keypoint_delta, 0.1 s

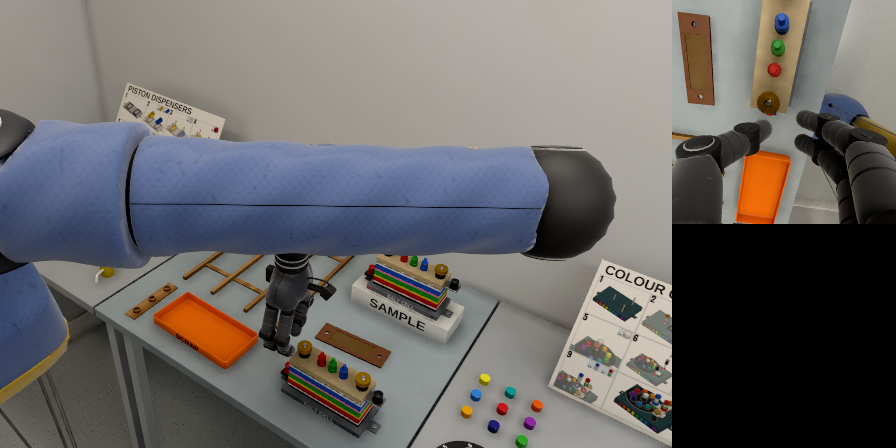R -33 794 771, 0 100 0, -44 0 -90, 26, tips 0 -25 176, 15 23 178, -15 24 178. Base. Camera 948, 4 56 83, 100 -7 0

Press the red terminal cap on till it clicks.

R494546504499499505499499495t500500500i500500500m500500500 B500500500
